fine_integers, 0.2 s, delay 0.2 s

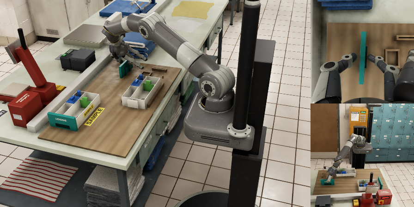R 691 -472 969, -3 -44 -90, -100 7 0, 31, tips 0 -28 176, 30 125 157, 0 26 178, -30 124 157. Base. Camera -147 1277 1946, 29 -78 -56, -95 -32 -5
69072,-47180,96942,18879,-20338,4393,3097,0,-2831,17589,3034,12505,15660,0,2596,17771,-3034,12432,15700,0,0,0

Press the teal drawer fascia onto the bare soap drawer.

69069,-47181,96951,18880,-20339,4391,0,0,-1357,17302,3034,12205,15910,0,768,17394,-3034,12132,16000,-1,-2,-4
